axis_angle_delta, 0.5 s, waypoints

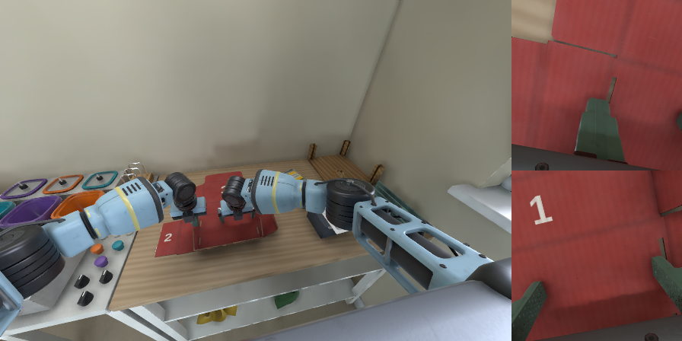R 543 -29 877, 25 0 -97, 1 -100 0, 110. L 537 133 892, 10 0 -100, 2 -100 0, 0. Base. Camera 102 -17 1450, 78 -15 -61, -19 -98 0

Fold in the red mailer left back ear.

right position: -0.1 -0.1 -1.9; rotation: -0.01 1.00 0.05 0.6; gripper: 11.0
left position: 7.0 7.7 -0.5; rotation: 0.08 -1.00 -0.01 4.2; gripper: 0.0
base: 0.0 0.0 0.0
